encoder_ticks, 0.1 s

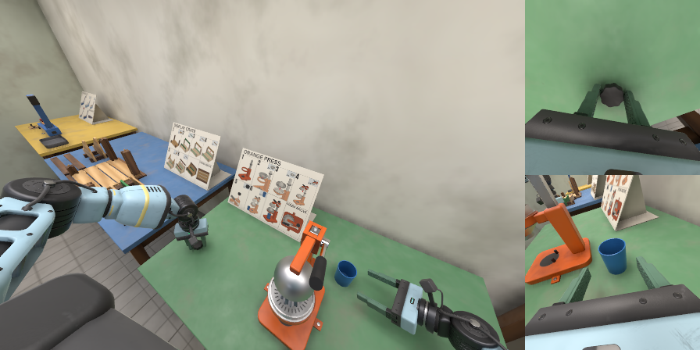R joints 53 44 -54 80 -48 37 -92, 537 -171 65, 36 87 -34, 92 -38 0, 82. L joints 103 59 -118 83 -91 53 62, 477 440 15, 0 -1 -100, -58 81 -1, 43. Torso joints 440. Base. Camera 177 33 651, 77 31 -56, 38 -93 0
2648,2552,1438,2964,1499,2470,999,82,3216,2717,707,2995,1012,2650,2748,43,440,0,0,2048

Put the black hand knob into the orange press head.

2648,2552,1437,2964,1499,2470,1000,82,3217,2717,707,2996,1012,2650,2748,25,440,0,0,2048
